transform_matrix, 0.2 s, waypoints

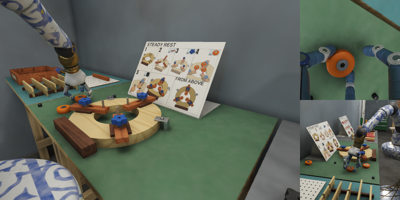R 455 554 26, 25 37 -90, 97 -14 21, 57, tips 0 -38 147, 30 17 146, -32 19 147. Base. Camera 169 -225 279, 65 67 -35, 71 -70 -1
matrix: 0.050 0.967 0.248 0.455 0.919 -0.142 0.368 0.554 0.391 0.210 -0.896 0.026; gripper: 0.057; thumb: 0.000 -0.038 0.147; index: 0.030 0.017 0.146; middle: -0.032 0.019 0.147
base: 0.000 0.000 0.000

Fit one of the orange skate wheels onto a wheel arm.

matrix: 0.054 0.967 0.250 0.455 0.919 -0.146 0.367 0.552 0.391 0.210 -0.896 0.046; gripper: 0.053; thumb: 0.000 -0.036 0.147; middle: -0.029 0.016 0.146
